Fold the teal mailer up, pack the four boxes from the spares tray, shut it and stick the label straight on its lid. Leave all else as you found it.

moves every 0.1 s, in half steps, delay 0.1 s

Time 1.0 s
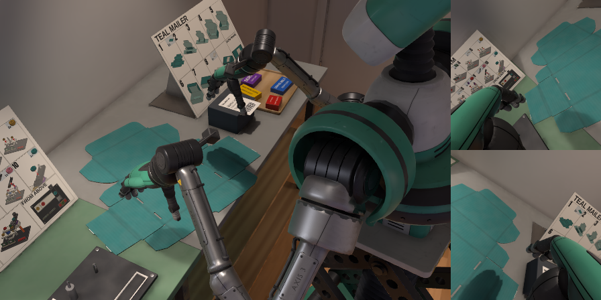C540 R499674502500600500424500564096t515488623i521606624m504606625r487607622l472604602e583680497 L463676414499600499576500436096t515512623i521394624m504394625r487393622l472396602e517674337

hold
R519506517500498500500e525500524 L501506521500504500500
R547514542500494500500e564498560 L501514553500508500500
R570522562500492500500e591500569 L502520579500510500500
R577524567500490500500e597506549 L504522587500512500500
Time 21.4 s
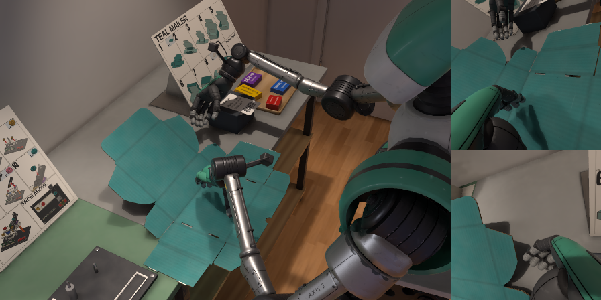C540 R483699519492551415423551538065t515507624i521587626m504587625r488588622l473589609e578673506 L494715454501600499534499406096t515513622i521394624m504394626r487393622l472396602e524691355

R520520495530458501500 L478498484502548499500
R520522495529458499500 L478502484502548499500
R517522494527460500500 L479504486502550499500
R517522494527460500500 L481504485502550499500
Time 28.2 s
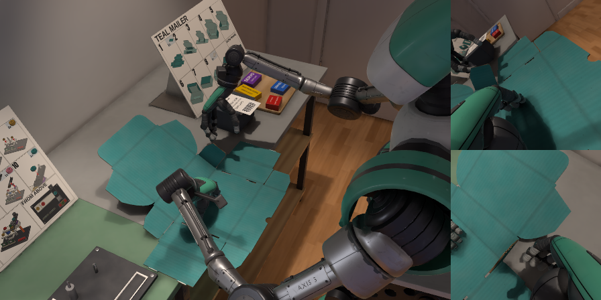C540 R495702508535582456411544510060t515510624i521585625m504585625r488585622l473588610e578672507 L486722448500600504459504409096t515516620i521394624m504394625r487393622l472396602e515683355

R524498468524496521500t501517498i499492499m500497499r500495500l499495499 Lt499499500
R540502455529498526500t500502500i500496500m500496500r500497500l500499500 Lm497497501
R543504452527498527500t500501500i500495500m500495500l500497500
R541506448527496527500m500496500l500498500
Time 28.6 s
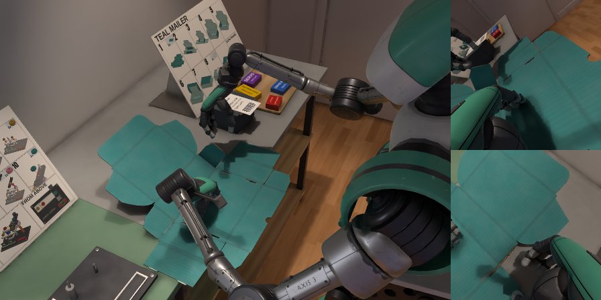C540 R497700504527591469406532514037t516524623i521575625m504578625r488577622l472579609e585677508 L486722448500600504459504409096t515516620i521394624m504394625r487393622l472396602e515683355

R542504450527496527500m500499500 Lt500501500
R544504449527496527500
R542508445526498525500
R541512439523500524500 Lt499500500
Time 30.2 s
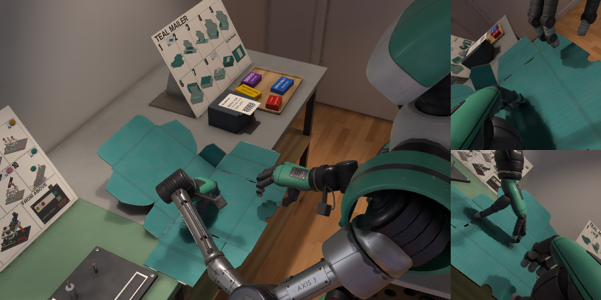C540 R527712452463590522416458534040t515519624i521574625m504575625r488575622l472577609e630697489 L486722448500600505459504409096t515516620i521394624m504393625r487393622l472396602e515683355

hold
R503512501505500506500
R510528497513502521500
R519540493517504529500
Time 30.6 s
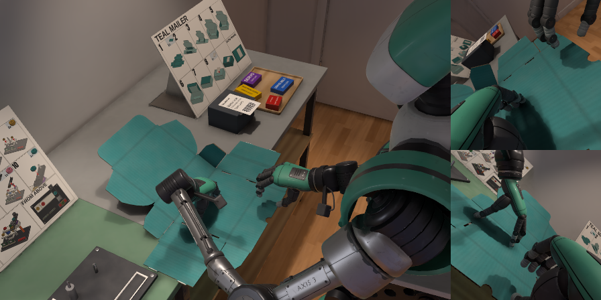C540 R527713452462589524417456533040t515519624i521574625m504575625r488575622l472577609e630697489 L486722448501600505459504409096t515516620i521394624m504393625r487393622l472396602e515683355

R521544492519504533500e525494501
R520544490518504531500
R518544491518502531500
R504532498513502525500
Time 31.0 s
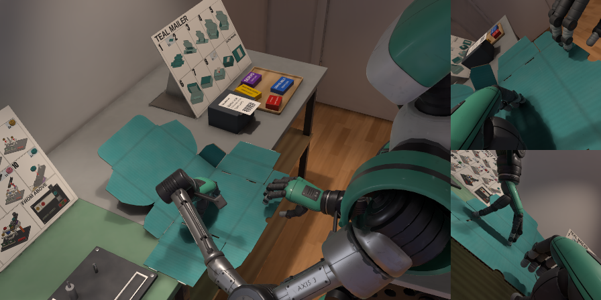C540 R531721451445575536430435529040t515519624i521574625m504575625r488575622l472577609e635696489 L486722448501600505459504409096t515516620i521394624m504393625r487393622l472396602e515683355

R480514510506500512500
R463502519
R458498523 Lm498497501
R467478519497498499500
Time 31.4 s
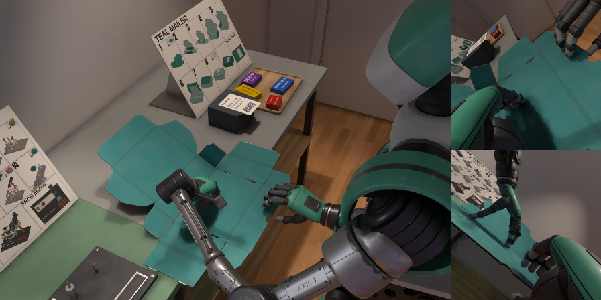C540 R528724452436566540438425525040t515519624i521574625m504575625r488575622l472577609e634697488 L486722448501600505459504409096t515516620i521394624m504393625r487393622l472396602e515683355

R479444513496496500500
R478424514494494501500
R466424522493492504500e485488532
R448436531493492504500t500505500
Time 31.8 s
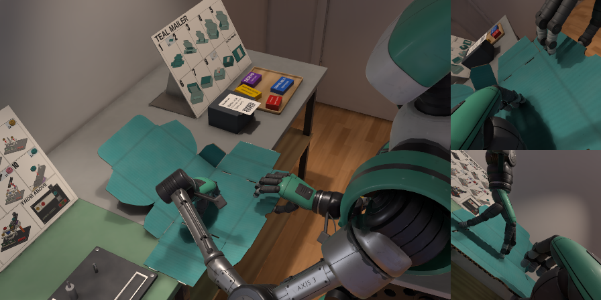C540 R523715454436567537437426525044t515515624i521574625m504575625r488575622l472577609e632696490 L486722448500600505459504409096t515516620i521394624m504393625r487393622l472396602e515683355

R433454536495492503500t501509500
R423478539495496498500t502513500 Lm500499501
R421508542495498494500t503514500 Lm501499501
R433522536495500491500t503513499 Lm502500501
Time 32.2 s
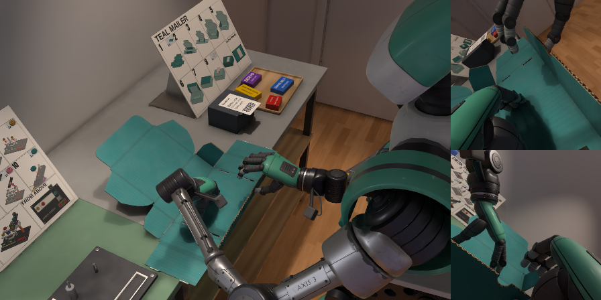C540 R512705461433568531437426525046t513513625i521574625m504575625r488575622l472577609e626695495 L485722448500600504460504409096t515515621i521394624m501392625r487393622l472396602e515683355

R456522524496500493500t504512499
R478516514497500495500t503511499 Lm503501501
hold
R514500493502502504500t502506499e508498503
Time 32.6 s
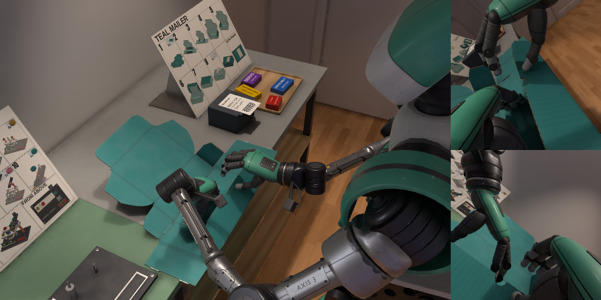C540 R503708465437572529433431527038t515521624i521574625m504575625r488575622l472577609e620695495 L485722448500600504460504409096t515515621i521394624m502392625r487393622l472396602e515683355

R550486475506502512500e534496501 Lm503502501
R579492474506502512500t501502500e556490505 Lm503502501
R590514492505502506500t500498500
R575528520500498496500t499496501 Lm503503502
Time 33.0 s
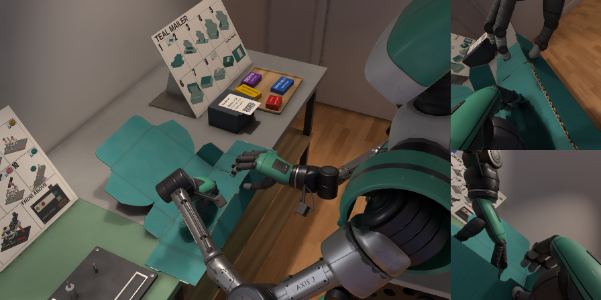C540 R512706461433568531437426525032t517527623i521574625m504575625r488575622l472577609e626694496 L485722449500600504460504408096t515516621i521394624m503392624r487393622l472396602e515683355

R551526544493490486500t499494500
R533518557487482479500 Lm503504502
R527514562486476476500t499496500 Lm503504502
R525510563483476475500 Lt499500500
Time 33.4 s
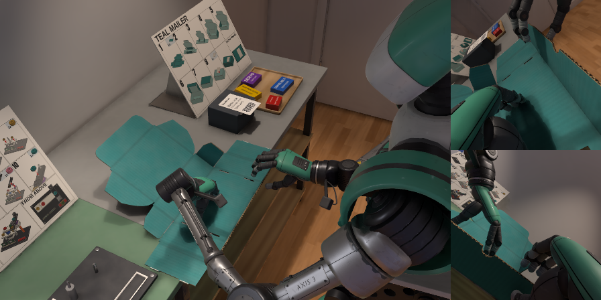C540 R524710468437573524430432523037t516522624i521574625m504575625r488575622l472577609e637683506 L485722449500600504460504408096t515516621i521394624m503392624r487393622l472396602e515683355

R523508563483476475500 Lm504505503
R522508561483476475500
R521510563483476475500
R515506548487482479500 Lm503505502
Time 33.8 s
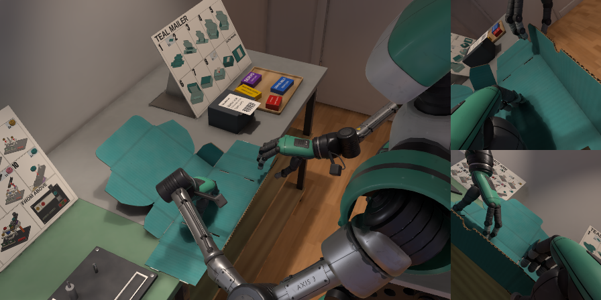C540 R529713480448585505416448516039t515520624i521574625m504575625r488575622l472577609e642660521 L485722449500600504460504408096t515516621i521394624m504392625r487393622l472396602e515683355

R506502526 Lm503506502
Lt498500500
hold
Lm503506502
